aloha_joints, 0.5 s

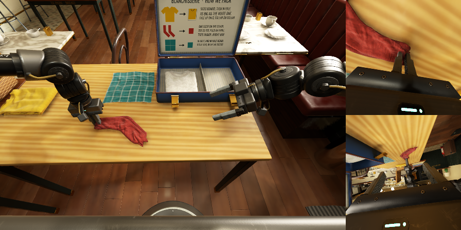R joints 96 58 -107 119 -24 20 73, 475 -149 167, 6 85 -53, -100 7 0, 100. L joints 102 43 -122 104 -65 4 158, 505 340 21, 0 0 -100, -17 99 0, 8. Torso joints 650. Base. Head 0 52. Camera 125 -1 558, 61 0 -79, 0 -100 0
[1.786, 0.753, -2.127, 1.808, -1.137, 0.064, 2.764, 0.08, 1.684, 1.008, -1.870, 2.078, -0.411, 0.346, 1.281, 0.91, 0.650, 0.000, 0.000, 0.000, 0.001, 0.909]

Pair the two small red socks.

[1.783, 0.767, -2.131, 1.808, -1.138, 0.058, 2.750, 0.26, 1.684, 1.007, -1.870, 2.077, -0.411, 0.346, 1.281, 0.91, 0.649, 0.000, 0.000, 0.000, 0.002, 0.909]
